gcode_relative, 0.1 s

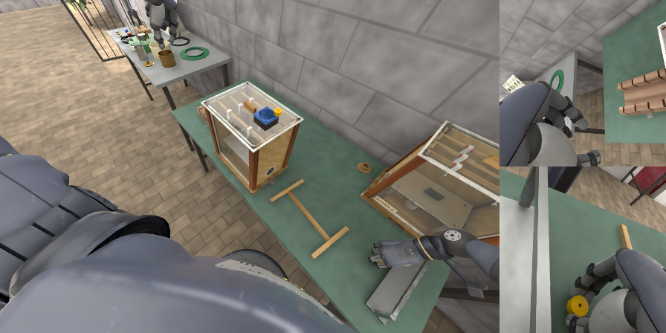R 324 -387 738, 0 0 -100, -48 88 0, 17, tips 15 28 124, 24 60 126, 6 60 126, -10 40 62, -21 39 56. L 549 439 1224, 0 32 -95, -100 0 0, 16, tips 15 -25 124, 16 -68 126, 6 -43 74, -10 -40 66, -21 -39 59. Base. Head 21 56. Camera 116 25 1417, 52 20 -83, 36 -93 0

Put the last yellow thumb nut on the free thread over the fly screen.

T1 G91 G1 X-0.3 Y0.8 Z1.9 A0.0 B0.0 C0.0 S2.1
T1 M100 (ring) 0.1 -0.1 -1.6
